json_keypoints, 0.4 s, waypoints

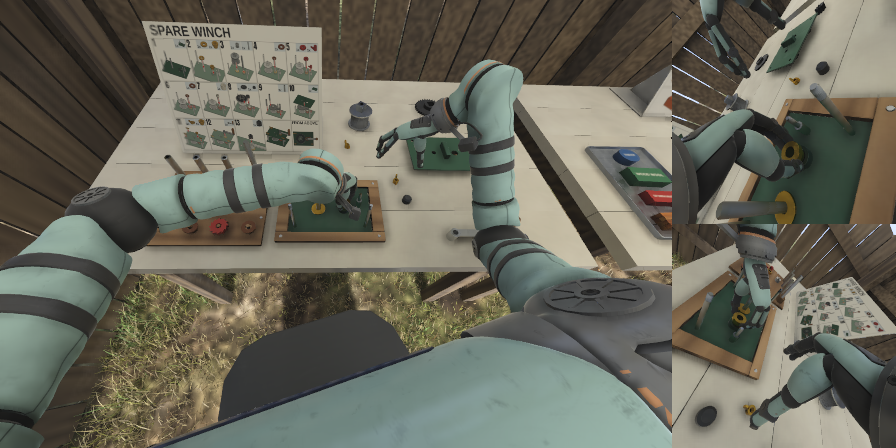R 469 -295 118, 0 0 -100, 58 82 0, 81, tips 13 -10 103, 18 89 104, 3 90 105. L 435 -150 40, 0 0 -100, -71 71 0, 24, tips 13 -21 105, 20 -58 105, 6 -57 105. Base. Camera 129 -23 499, 47 -17 -87, -28 -96 4
{"right": {"points": [468.1, -294.8, 237.5, 439.7, -335.8, 117.4, 497.6, -253.5, 117.7], "thumb": [12.6, -10.3, 103.3], "index": [17.8, 89.0, 104.3], "middle": [3.4, 89.6, 105.3]}, "left": {"points": [434.9, -150.0, 160.4, 419.7, -134.5, 40.3, 450.8, -165.6, 40.4], "thumb": [13.5, -21.1, 104.6], "index": [19.9, -58.0, 105.3], "middle": [5.6, -57.3, 105.4]}, "base": [0.0, 0.0, 0.000]}

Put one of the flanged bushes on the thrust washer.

{"right": {"points": [468.1, -294.4, 237.6, 439.7, -335.5, 117.5, 497.5, -253.2, 117.7]}, "left": {"points": [434.4, -149.9, 156.6, 424.4, -139.6, 36.5, 445.0, -160.3, 36.6], "thumb": [13.5, -32.0, 101.8], "index": [19.2, -53.4, 104.4], "middle": [5.4, -50.9, 103.4]}, "base": [-0.1, -0.1, 0.000]}
